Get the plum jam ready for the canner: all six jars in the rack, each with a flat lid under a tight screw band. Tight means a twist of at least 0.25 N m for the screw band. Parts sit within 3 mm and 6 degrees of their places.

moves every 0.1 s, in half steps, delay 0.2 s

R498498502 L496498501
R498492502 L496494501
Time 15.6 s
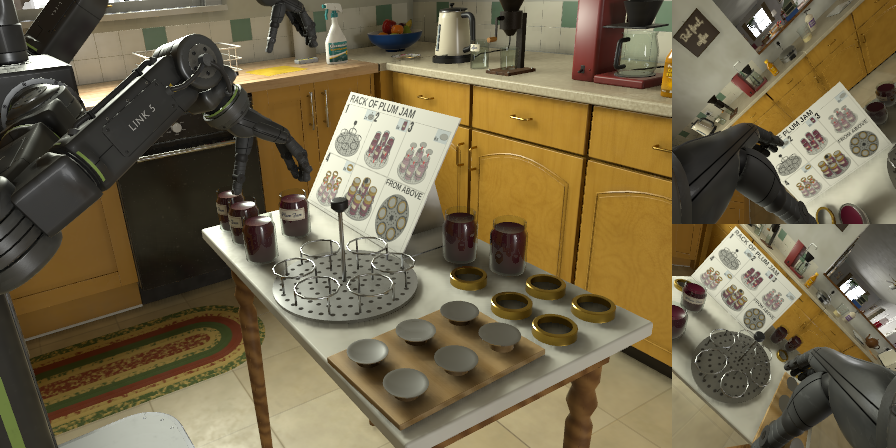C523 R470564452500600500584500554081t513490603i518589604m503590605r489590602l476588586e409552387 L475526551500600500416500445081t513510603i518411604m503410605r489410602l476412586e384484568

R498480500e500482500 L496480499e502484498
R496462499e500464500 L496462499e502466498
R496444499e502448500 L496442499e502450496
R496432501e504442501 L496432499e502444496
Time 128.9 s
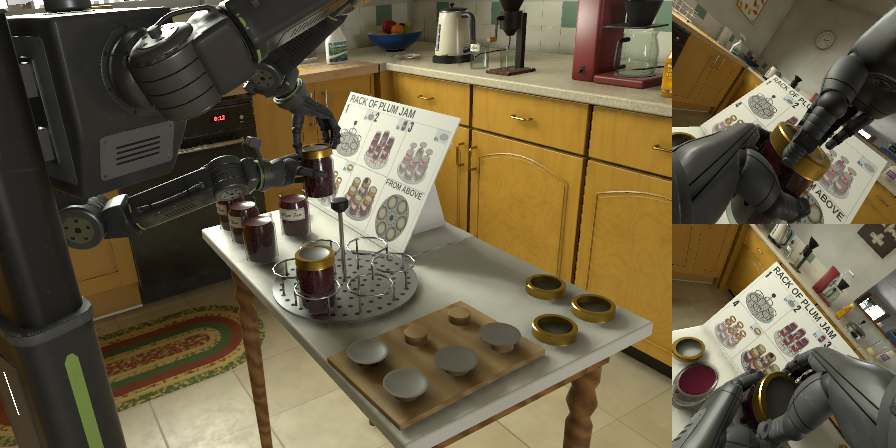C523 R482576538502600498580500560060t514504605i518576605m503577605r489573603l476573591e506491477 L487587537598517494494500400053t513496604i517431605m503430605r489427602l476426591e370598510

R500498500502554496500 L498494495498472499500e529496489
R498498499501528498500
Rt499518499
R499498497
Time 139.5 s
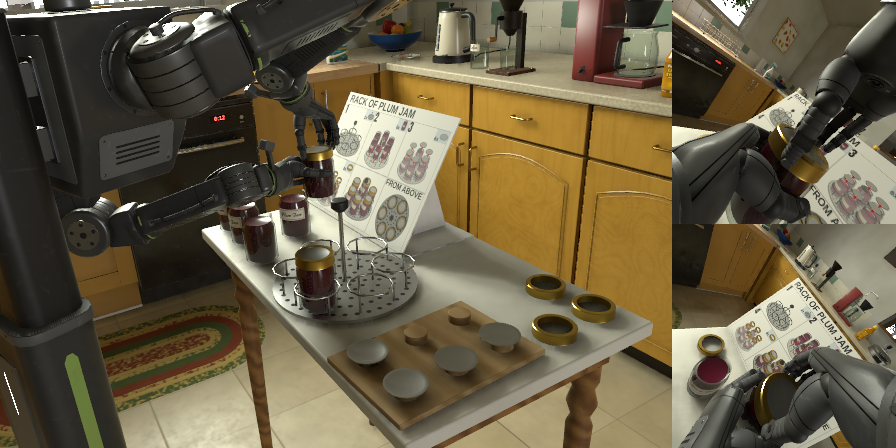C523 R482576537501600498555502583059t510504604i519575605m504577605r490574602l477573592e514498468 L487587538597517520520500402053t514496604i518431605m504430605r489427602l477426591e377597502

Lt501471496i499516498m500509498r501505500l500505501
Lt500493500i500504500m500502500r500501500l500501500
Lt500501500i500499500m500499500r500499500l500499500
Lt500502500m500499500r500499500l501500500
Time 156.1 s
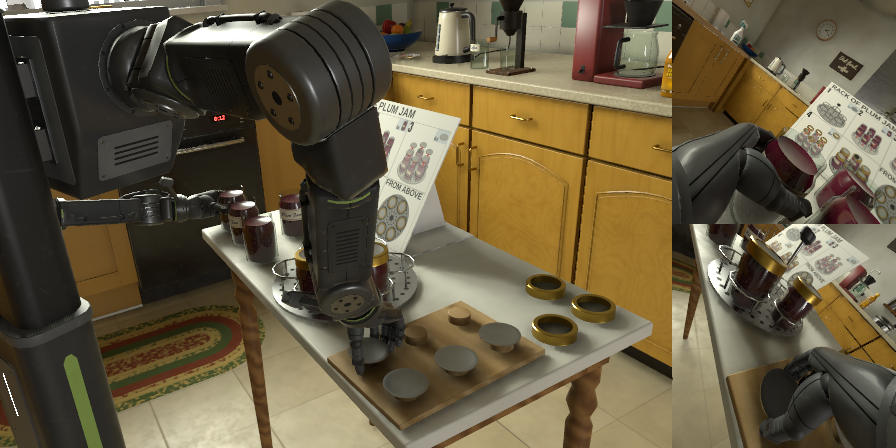C523 R503625429500600500544500590052t512507604i518571605m503571605r490566602l477568592e495515374 L432616570595517473472500404057t514497605i517428605m503427605r489426602l477425591e331588513

R499468502 L501456503e467474536
R502456505 L507422503500502500500e450452570
R506450511 L515396505501506498500e447434601
R521440531 L533382504501520498500
R536428557 L553382499498534499500
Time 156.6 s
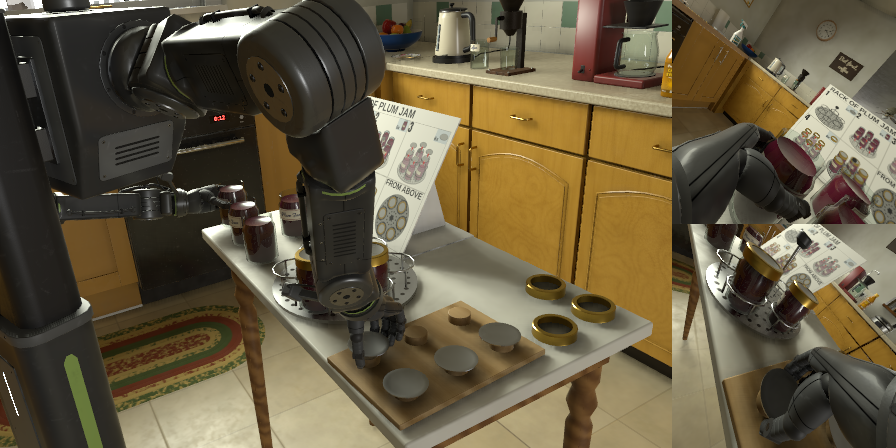C523 R503622430500600500544500590052t512507604i518571605m504571605r490566602l477567592e493513373 L432611570595518473473500404057t512497605i516428605m503427605r489425602l476425591e328585517

R550416590 L577394488497548501500
R557412619 L595412474499558502500e555406673
R552414639 L612432453500570500500e597416663
R543416655 L624450432502582501500e633422650
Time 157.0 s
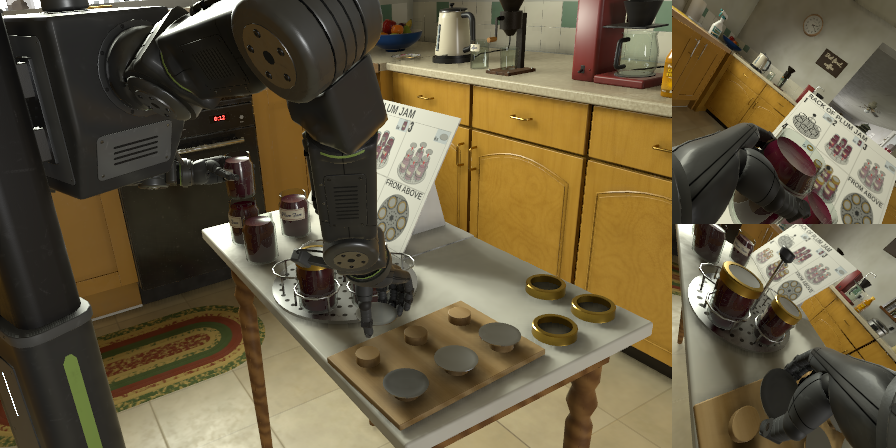C523 R508611436500600500544500590051t512507604i518571605m504571605r490566602l477567592e494505376 L440594570590516460459500409057t512497605i516428605m503427605r489425602l476425591e324573539

R529420662 L629468415502590501500e667434628
R514420666e566494588 L631482400504594502500t498460495i501524497l501507502
R498422668e564506587 L628494388505592502500
R484422666e561506599 L625502380505584502500
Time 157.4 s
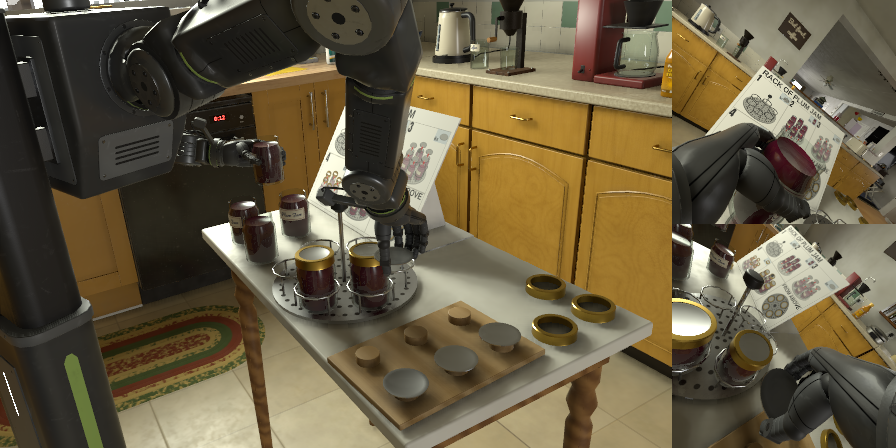C523 R516600455501600499544501590051t512507604i518571605m504571605r490566602l477567592e505498388 L456586561572515432431500427057t512497605i516428605m503427605r488425602l476425591e341562563

R469422664e557490619 L609506386505568502500
R455424662t501503500e547464645 L589506402504550502500
R440424661 L558502434504530502500
R424426659
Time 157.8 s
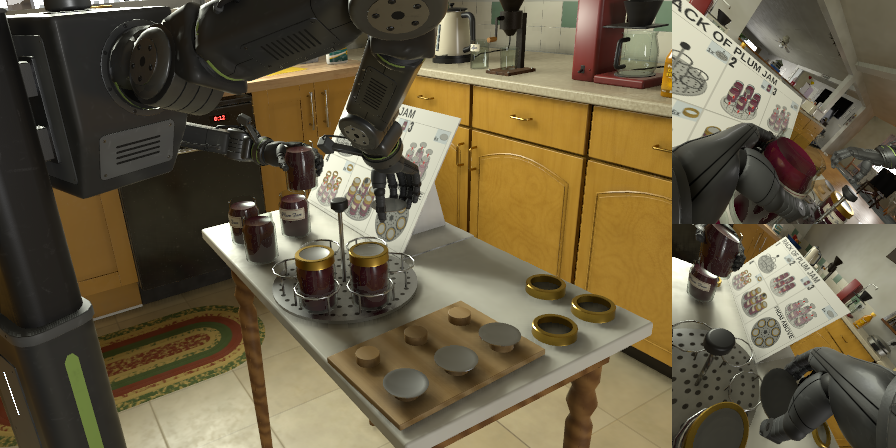C523 R515587484500600498544501590051t512507604i518571605m504571605r490566602l477567592e514497404 L477586542529516406405500470057t511497605i517428605m503427605r489425602l476425591e371560570

R412428656e497442671 L509498484502506501500
R403428650e487458658
R396428642e482478645
R395430635e479490633
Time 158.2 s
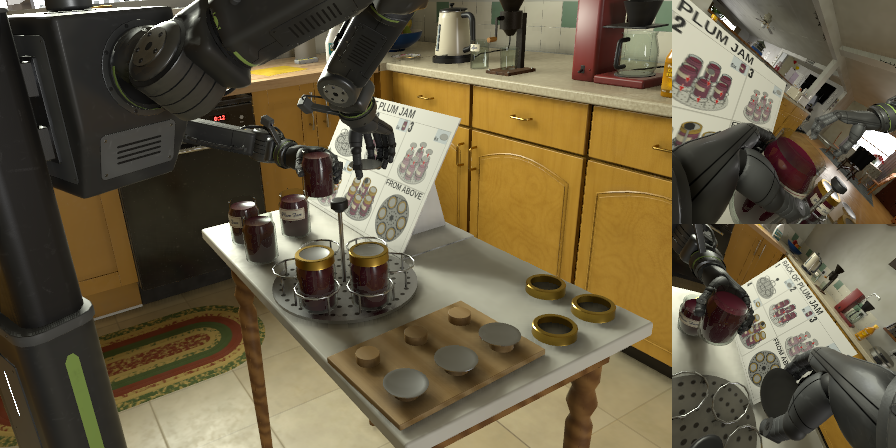C523 R506576508501600498544501590051t513507604i518571605m504571605r490566602l477567592e518488430 L484586534517517403401500483057t511497605i517428605m503427605r489425602l476425591e382560568

R401438616e488516613
R415448594e503548587
R443464560e511554555
Re512540527
